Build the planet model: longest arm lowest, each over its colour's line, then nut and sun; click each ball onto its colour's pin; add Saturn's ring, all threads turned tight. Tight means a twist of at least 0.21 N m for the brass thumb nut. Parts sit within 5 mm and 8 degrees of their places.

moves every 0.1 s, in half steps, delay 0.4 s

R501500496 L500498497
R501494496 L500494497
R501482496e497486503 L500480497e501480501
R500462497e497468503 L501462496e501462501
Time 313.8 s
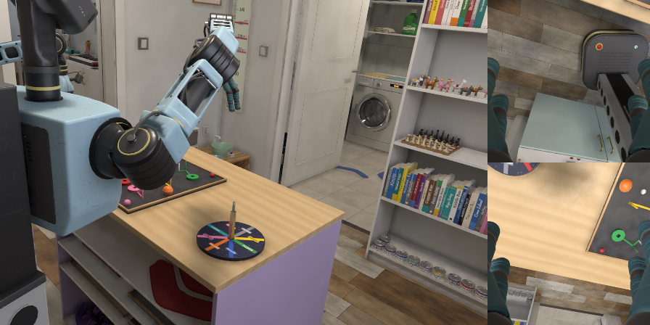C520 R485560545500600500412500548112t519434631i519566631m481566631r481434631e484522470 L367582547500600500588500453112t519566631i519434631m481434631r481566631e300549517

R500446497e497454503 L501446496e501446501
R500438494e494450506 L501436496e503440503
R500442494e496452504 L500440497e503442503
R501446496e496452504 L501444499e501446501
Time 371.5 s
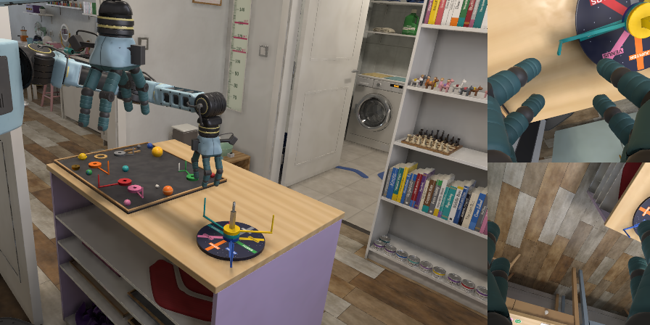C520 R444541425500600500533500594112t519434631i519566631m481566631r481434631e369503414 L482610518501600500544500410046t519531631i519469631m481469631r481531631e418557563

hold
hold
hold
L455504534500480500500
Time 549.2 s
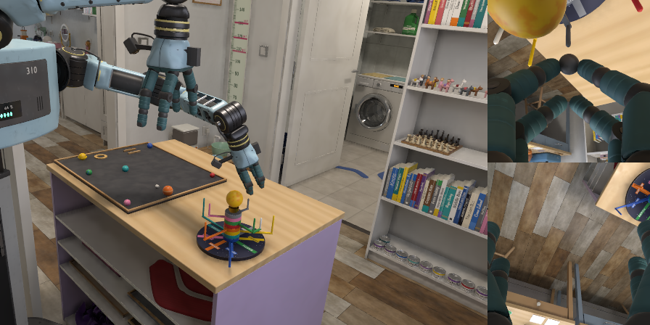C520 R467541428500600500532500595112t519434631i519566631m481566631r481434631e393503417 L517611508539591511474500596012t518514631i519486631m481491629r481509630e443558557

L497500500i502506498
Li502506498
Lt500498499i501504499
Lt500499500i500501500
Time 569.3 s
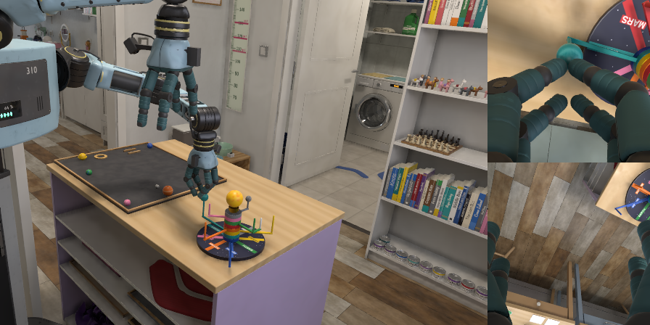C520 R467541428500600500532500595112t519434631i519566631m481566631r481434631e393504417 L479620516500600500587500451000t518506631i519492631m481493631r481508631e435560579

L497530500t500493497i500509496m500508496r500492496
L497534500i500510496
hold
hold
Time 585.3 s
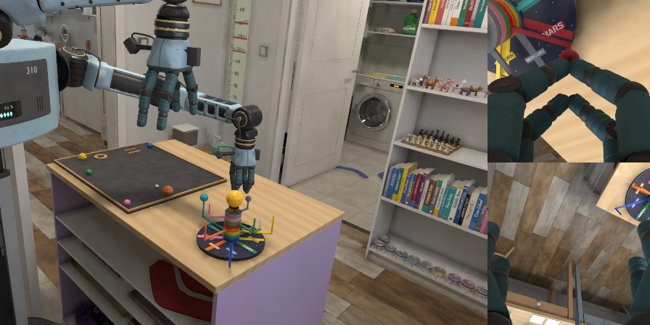C520 R467541428500600500532500595112t519434631i519566631m481566631r481434631e393503417 L508618521500600499473501596000t518508631i519493631m481494632r481506631e442559561

Li500510496m500509496r500491496
Li500511496m500511496r500490496
L501520501
L501506501
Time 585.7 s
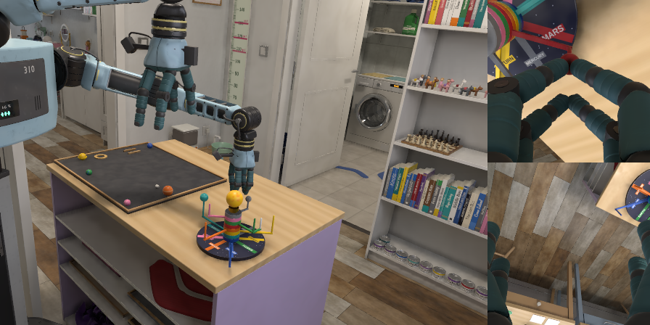C520 R466541428500600500532500595112t519434631i519566631m481566631r481434631e393504417 L508619521500600499474501596001t518509631i519492631m481494631r481506631e442559559

L501490501t500494498i500509497m500508496r500492496
L500488500t500498499i500503499m500503499r500497499
L499490501t500502500i500498500m500499500r500501500
Lt500509500i500490500m500490499r500509499
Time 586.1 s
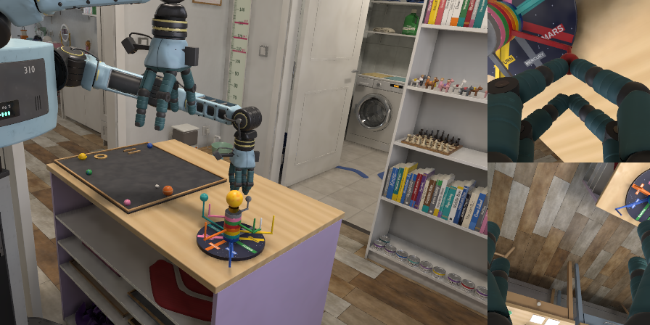C520 R466541428500600500532500595112t519434631i519566631m481566631r481434631e393504417 L508619521499600499474500596000t518508631i519492631m481494632r481506632e442559559

L494494500t500511500i500488500m500487499r500513499
Li500490500
Lr500507500
hold
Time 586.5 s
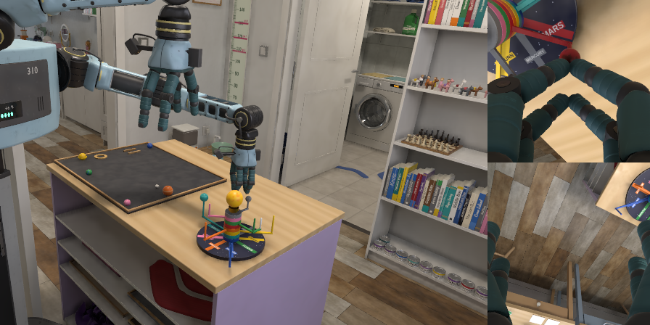C520 R467541428500600500532500595112t519434631i519566631m481566631r481434631e393503417 L508618522500600500473500596007t518513631i519489631m481490632r481510632e442559561

L497500500m500499500
L496510499
L496520499
L496522499
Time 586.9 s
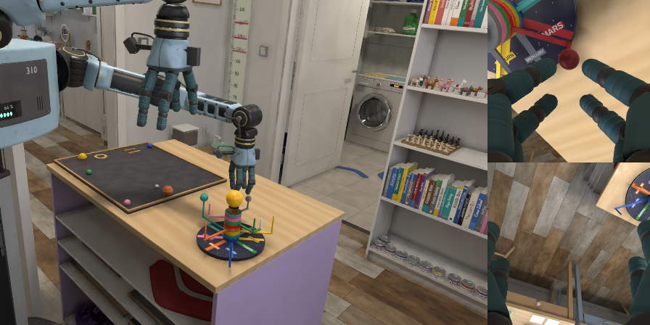C520 R467541428500600500532500595112t519434631i519566631m481566631r481434631e393503417 L508618522500600500473500596021t518519631i519481631m481481631r481519631e442559561

L497520500
hold
hold
hold
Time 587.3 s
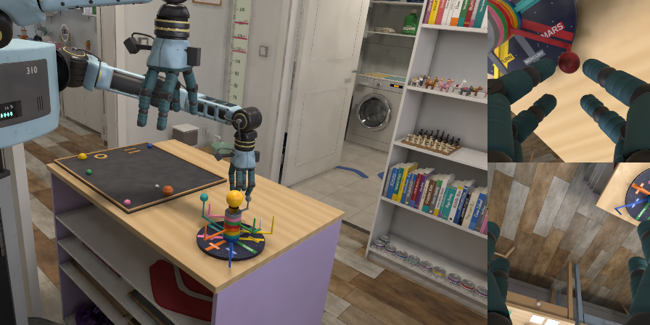C520 R467541428500600500532500595112t519434631i519566631m481566631r481434631e393503417 L508621522500600500473500596022t518519631i519481631m481481631r481519631e442560560

Lt500495500i500505500m500505500r500495500
hold
Lm500505500r500495500
Lt500499500i500501500
Lt500496499i500506498m500504498r500495498
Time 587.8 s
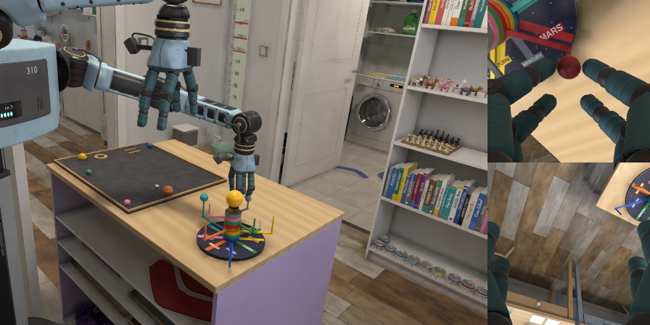C520 R467541428500600500532500595112t519434631i519566631m481566631r481434631e393503417 L508622522500600500473500596021t518519631i519481631m481481631r481519631e442560560

Lt500493497i500511496m500509496r500491496
Lt500491496i500514494m500511495r500489495
L496496499
L496494499t500491497i500514495m500506498r500494498
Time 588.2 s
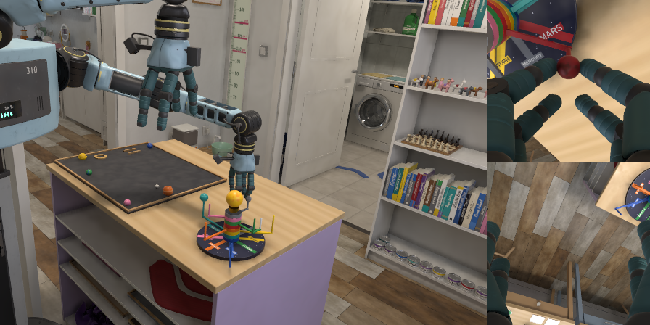C520 R467541428500600500532500595112t519434631i519566631m481566631r481434631e393503417 L508622522500600500473500596017t518516631i519483632m481486631r481513631e442560560

hold
L497494500
hold
hold
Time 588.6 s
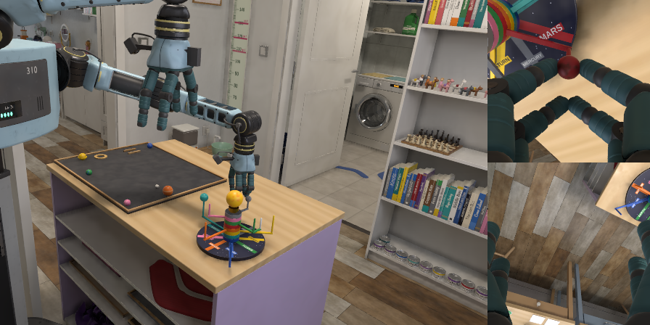C520 R467541428500600500532500595112t519434631i519566631m481566631r481434631e393503417 L508622522500600500473500596014t518515631i519484631m481493628r481506628e442560560

Lt500493498i500511496m500503499r500497499
Lt500498500i500504499m500501500r500499500
Lt500501500i500499500m500499500r500501500
Lt500503500i500497500m500497500r500503500
Lt500505500i500495500m500495500r500505500
Lt500506499i500495499m500490501r500510501
L497498497t500503500i500497500m500490502r500510502
Li500499500m500492502r500509502
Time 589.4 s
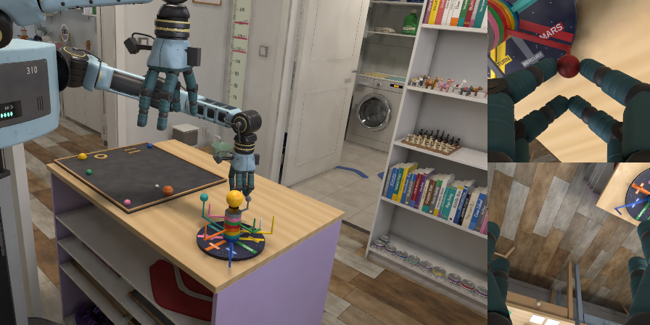C520 R467541428500600500532500595112t519434631i519566631m481566631r481434631e393503417 L508622522500600500473500596017t518516631i519483632m481492629r481507629e442560560

L496492499m500495501
L496468499m500497501
L497442500
L497448500
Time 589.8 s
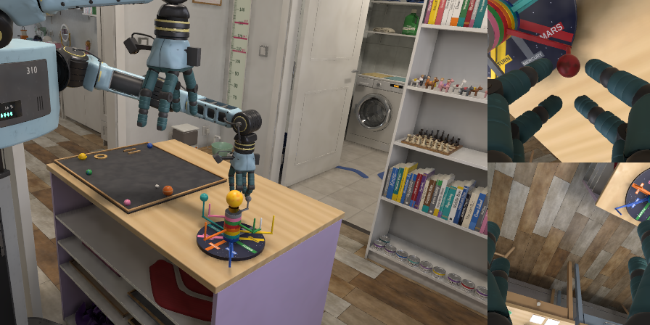C520 R467541428500600500532500595112t519434631i519566631m481566631r481434631e393503417 L508622522500600500473500596027t518522631i519478631m481483630r481516630e442560560

Lr500501500
Lm500499500
hold
hold
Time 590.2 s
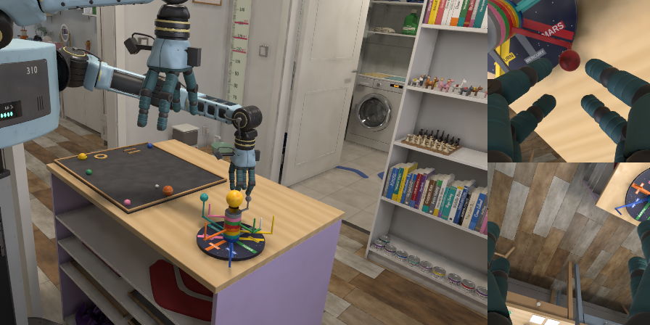C520 R467541428500600500532500595112t519434631i519566631m481566631r481434631e393503417 L508614522500600500474501596027t518521631i519478631m481480631r481520631e442557561

Le504486496
Le507468499
Le508460497
Le506460497
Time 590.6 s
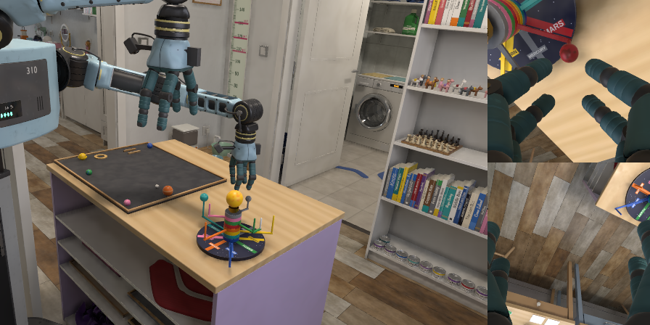C520 R467541428500600500532500595112t519434631i519566631m481566631r481434631e393503417 L508614522500600500474500596027t518521631i519478631m481479631r481521631e442557561

Le508458491
Le507460490
Le508458486
Le505464486
